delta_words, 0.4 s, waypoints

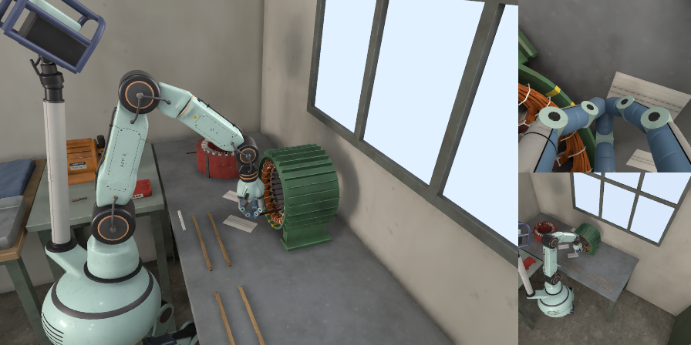R 0 734 999, 12 99 5, -76 6 65, 0, tips 0 -7 147, 7 4 147, -7 4 147. Base. Camera 810, 1 50 87, 100 -2 0

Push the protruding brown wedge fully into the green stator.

R right 73 up 4 away 27 tipaway 5 tipright 13t500507497i492495496m508495496 B500500500
